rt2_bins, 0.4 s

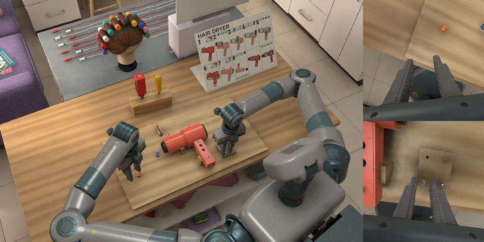R 456 -160 49, 0 0 -100, -19 -98 0, 24. L 539 247 180, 0 0 -100, 35 -94 0, 38. Base. Camera -149 546 1502, 47 -36 -80, -61 -80 0

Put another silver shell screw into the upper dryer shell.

0 128 128 127 128 128 128 207 128 128 128 128 128 128 179 128 128 128
